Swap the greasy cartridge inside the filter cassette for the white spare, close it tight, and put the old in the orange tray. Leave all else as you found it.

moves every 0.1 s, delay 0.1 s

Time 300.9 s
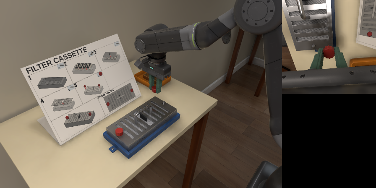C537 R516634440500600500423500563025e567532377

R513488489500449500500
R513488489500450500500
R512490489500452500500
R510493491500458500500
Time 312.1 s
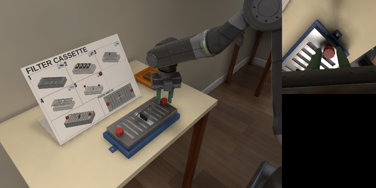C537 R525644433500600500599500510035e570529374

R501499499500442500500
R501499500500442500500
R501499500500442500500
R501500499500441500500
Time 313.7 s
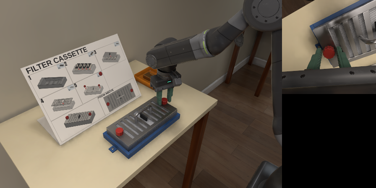C537 R525644433501600501412501453033e570529374

R501500499500499501500
hold
hold
hold
R501500499500524500500
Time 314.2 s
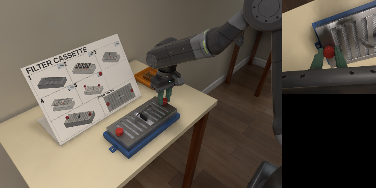C537 R525644433500600501415500448025e570529374

R501500499500548500500
R501500499500557500500
R501500499500558500500
R501500499500558500500
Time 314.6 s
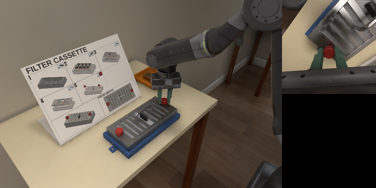C537 R525644433501600500400501504025e570529374

R500500499500558500500
R500500499500558500500
R500500499500559500500
R500500499500559500500
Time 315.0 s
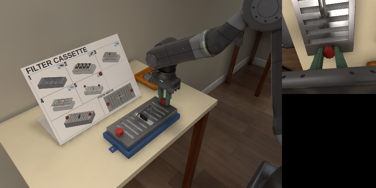C537 R525644433501600500432501573025e570530374

R500500499500558500500
R500500499501558500500
R500500499501558500500
R500500499500559500500
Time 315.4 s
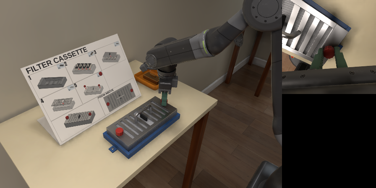C537 R525644433500600499526500597025e570530375

R500500499500559500500
R500500499500558500500
R500500500500558500500
R500500500500558500500
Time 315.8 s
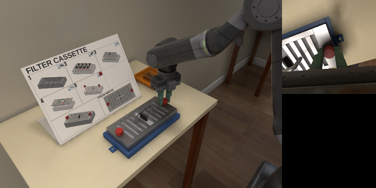C537 R525644433500600499587500550025e570529374

R500500500500559500500
R501500500500559500500
R501500499500558500500
R501500499500558499500
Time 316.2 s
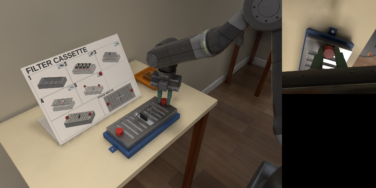C537 R525644433499600500593501463025e570529374

R501500499500557500510
R501500499500548500500
R501500499500531500500
R501500499500495500500
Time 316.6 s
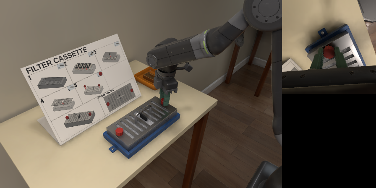C537 R525644433500600500525500403030e570529374

R500499500500461500500
R500499500500446500500
R501499499500442500500
R501499499500441500500
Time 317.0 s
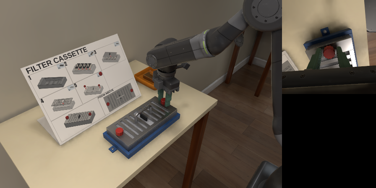C537 R525644433500600500552500415035e570529374

R501499500500442500500
R501499500500442500500
R501500499500441500500
R500500499500442500500
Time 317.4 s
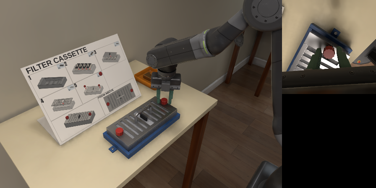C537 R525644433500600500600500499035e570529374

R500499499500442500500
R501499500500441500500
R501499500500441500500
R501500499500442500500
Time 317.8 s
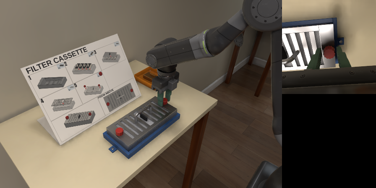C537 R525644433500600499571500570035e570530375

R501500499500442500500
R501499499500442500500
R500499500500442500500
R500499500500442500500
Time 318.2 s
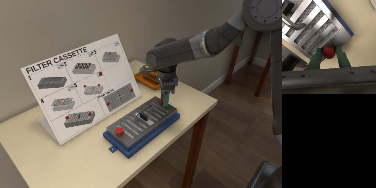C537 R525644433501600499489501599035e570530375

R501499499500442500500
R501499499500441501500
R501499499500441501500
R501500500500442500500
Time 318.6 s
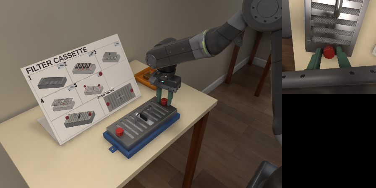C537 R525644433500600500410501544035e570530374

R500500500500444500480
R500499499500453500500
R501499499500465501500
R501499499500480501500
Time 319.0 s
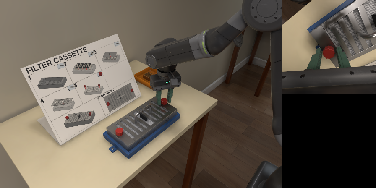C537 R525644433501600500404501471035e570530374

hold
hold
hold
hold
hold
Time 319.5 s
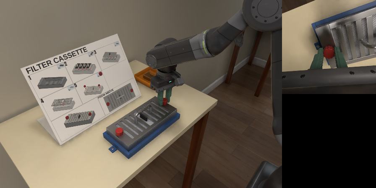C537 R525644433500600500414500448025e570529374

R501499500500523500500
R501499500500546500500
R501499500500553500500
R501499499500553500500
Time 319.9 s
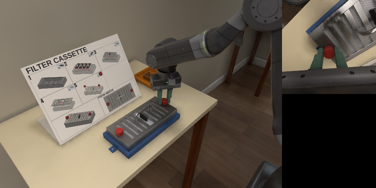C537 R525644433500600500400500490025e570530374

R501499499500553500500
R501499499500553500500
R501499499500553500500
R501499500500553500500
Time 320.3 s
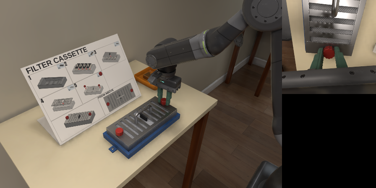C537 R525644433500600500419500558025e570530374

R501500500500553500500
R501500499500554500500
R501500499500554500500
R501500499500553500500
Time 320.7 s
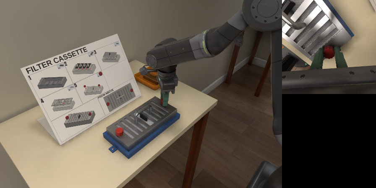C537 R525644433500600500497500600025e570530374

R501500499500553500500
R501500499500553500500
R501500499500553500500
R501500499500553500500
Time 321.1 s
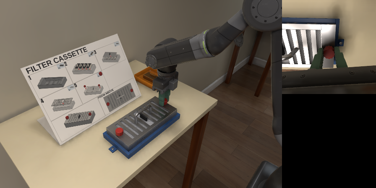C537 R525644433500600500571500571025e570530374

R501500499500553500500
R501500499500552500500
R501500499500542500500
R501500499500531500500
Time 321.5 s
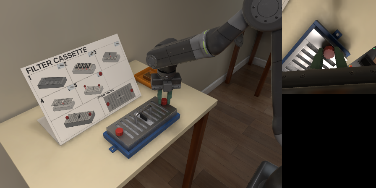C537 R525644433500600500600500500025e570529374

R501499499500527500500
R501499499500526500500
R501499499500526500500
R501499499500526500500
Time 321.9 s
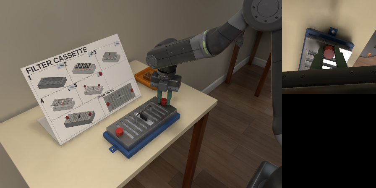C537 R525644433500600500591500459025e570529374

R501499499500526500500
R501499500500526500500
R501499500500526500500
R501499500500526500500
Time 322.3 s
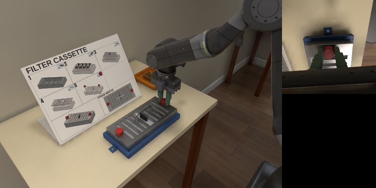C537 R525644433500600500568500427025e570529374

R500499499500527500500
R500499499500526500500
R501499500500495500500
R501499500
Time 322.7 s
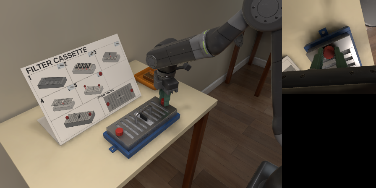C537 R525644433500600500542500409026e570530374

hold
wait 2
R501499499500499500517
R501497499
R501488499
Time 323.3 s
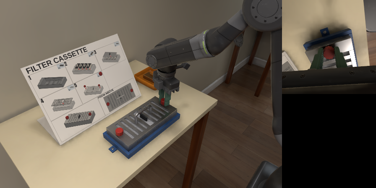C537 R525644433500600500552500414025e570530374

R501475499500498500523
R505464495500492500500
R509461490500485500518
R516459482500473500500
